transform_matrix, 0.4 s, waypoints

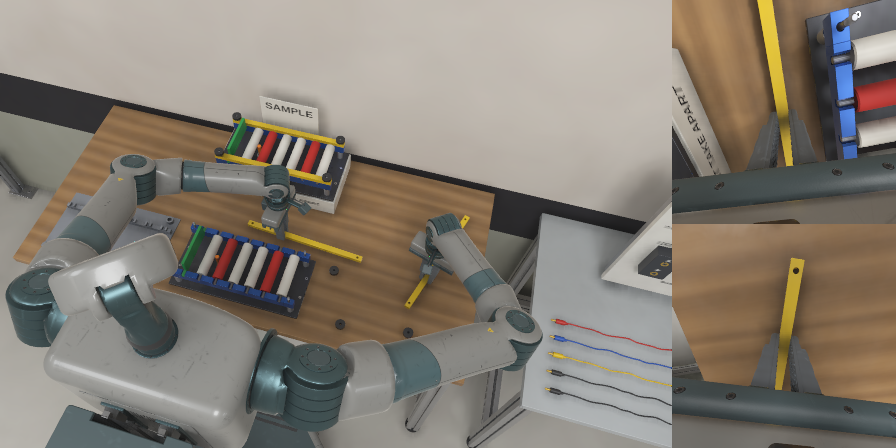R 587 -405 826, 0 0 -100, 31 95 0, 15. L 607 33 825, 0 0 -100, -100 7 0, 15. Base. Camera -144 -332 2235, 50 13 -86, 28 -96 1
right matrix: -0.950 0.312 -0.002 0.587 0.312 0.950 0.003 -0.405 0.003 0.002 -1.000 0.826; gripper: 0.015
left matrix: -0.065 -0.998 0.004 0.607 -0.998 0.065 0.004 0.033 -0.004 -0.004 -1.000 0.825; gripper: 0.015
base: 0.000 0.000 0.000

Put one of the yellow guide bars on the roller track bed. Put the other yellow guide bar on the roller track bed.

right matrix: -0.993 -0.121 -0.001 0.545 -0.121 0.993 0.003 -0.304 0.000 0.003 -1.000 0.878; gripper: 0.000
left matrix: -0.066 -0.998 0.003 0.654 -0.998 0.066 0.001 0.169 -0.002 -0.003 -1.000 0.891; gripper: 0.000
